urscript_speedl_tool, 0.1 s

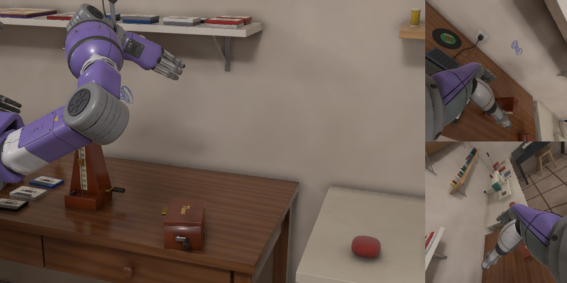R -127 233 1406, 28 37 89, 85 34 -41, 96, tips 15 -12 123, 21 106 124, 4 106 125, -13 107 122. L -598 418 1652, 94 32 -10, 5 -41 -91, 96, tips 15 12 123, 21 -106 124, 4 -106 125, -13 -107 122. Camera 737, 0 31 95, 100 -1 0

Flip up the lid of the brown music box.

speedl(in_tool([0.000, 0.000, 0.000, 0.00, 0.00, 0.00]), a=5) # right
rq_move(0) # right
set_thumb([0.000, 0.000, 0.000]) # right
set_index([0.000, 0.000, 0.000]) # right
set_middle([0.000, -0.020, 0.000]) # right
set_ring([0.000, 0.000, 0.000]) # right
speedl(in_tool([0.000, 0.000, 0.000, 0.00, 0.00, 0.00]), a=5) # left
rq_move(0) # left
set_thumb([0.000, 0.000, 0.000]) # left
set_index([0.000, 0.000, 0.000]) # left
set_middle([0.000, 0.000, 0.000]) # left
set_ring([0.000, 0.000, 0.000]) # left
